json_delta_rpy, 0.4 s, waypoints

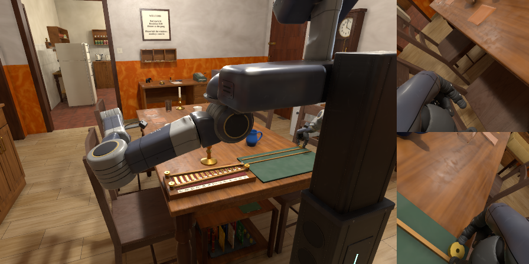R 572 -547 791, 0 0 -100, 100 8 0, 11, tips 15 27 124, 16 62 125, 7 44 71, -10 40 63, -21 40 57. L 499 470 932, 0 -1 -100, -99 15 0, 18, tips 15 -24 124, 15 -70 125, 6 -43 74, -10 -40 66, -21 -39 60. Base. Camera -413 464 1375, 88 -30 -36, -33 -94 -1

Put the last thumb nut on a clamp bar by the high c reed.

{"right": {"position": {"x": -0.2, "y": 0.1, "z": 23.1}, "grip": 0.00, "thumb": {"thumb_x": 1.0, "thumb_y": 16.4, "thumb_z": -3.9}, "index": {"index_x": 2.1, "index_y": -15.3, "index_z": -4.6}, "middle": {"middle_x": 0.0, "middle_y": 0.1, "middle_z": -4.7}, "ring": {"ring_x": 0.0, "ring_y": 0.1, "ring_z": -4.6}, "little": {"little_x": 0.0, "little_y": 1.1, "little_z": -2.9}}, "left": {"position": {"x": 0.1, "y": -0.3, "z": 0.0}, "thumb": {"thumb_x": 0.1, "thumb_y": -0.1, "thumb_z": 0.0}, "index": {"index_x": 0.4, "index_y": 0.3, "index_z": -0.1}, "middle": {"middle_x": -0.1, "middle_y": -0.2, "middle_z": 0.3}, "ring": {"ring_x": -0.1, "ring_y": 0.0, "ring_z": -0.1}, "little": {"little_x": 0.2, "little_y": 0.1, "little_z": 0.0}}}
